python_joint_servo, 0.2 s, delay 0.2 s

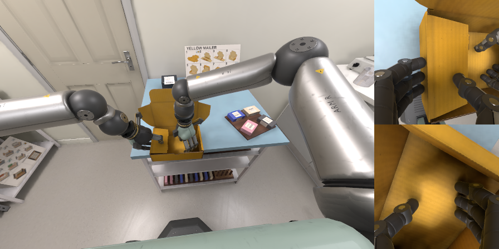R joints 108 13 -116 100 -66 14 -34, 494 -34 20, -1 -1 -100, -86 -50 1, 53, tips 0 -36 145, 23 34 146, 0 34 146, -23 34 146. L joints 99 49 -97 130 -66 -11 -105, 479 110 71, 30 -30 -91, -12 -95 27, 41, tips 0 33 147, 23 -24 146, 0 -25 147, -23 -25 147. Torso joints 683. Base. Head -6 47. Camera 131 -7 550, 68 -7 -73, -10 -99 0
right.servo_j([1.890, 0.222, -2.018, 1.752, -1.154, 0.244, -0.587])
right.gripper.move(0.053)
right.move_thumb(0.000, -0.036, 0.145)
right.move_index(0.023, 0.034, 0.146)
right.move_middle(0.000, 0.034, 0.146)
right.move_ring(-0.023, 0.034, 0.146)
left.servo_j([1.722, 0.847, -1.691, 2.263, -1.147, -0.187, -1.829])
left.gripper.move(0.041)
left.move_thumb(0.000, 0.033, 0.147)
left.move_index(0.023, -0.024, 0.146)
left.move_middle(0.000, -0.025, 0.147)
left.move_ring(-0.023, -0.025, 0.147)
torso.move(0.683)
base.move(0.000, 0.000, 0.000)
head.move(-0.101, 0.819)

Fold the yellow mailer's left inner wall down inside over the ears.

right.servo_j([1.874, 0.221, -2.028, 1.753, -1.142, 0.226, -0.587])
right.gripper.move(0.057)
right.move_thumb(0.000, -0.039, 0.146)
right.move_index(0.023, 0.035, 0.147)
right.move_middle(0.000, 0.035, 0.147)
right.move_ring(-0.023, 0.037, 0.147)
left.servo_j([1.855, 0.508, -1.876, 2.264, -1.340, -0.328, -1.433])
left.gripper.move(0.013)
left.move_thumb(0.000, 0.014, 0.141)
left.move_index(0.023, -0.017, 0.145)
left.move_middle(0.000, -0.018, 0.145)
left.move_ring(-0.023, -0.017, 0.145)
torso.move(0.681)
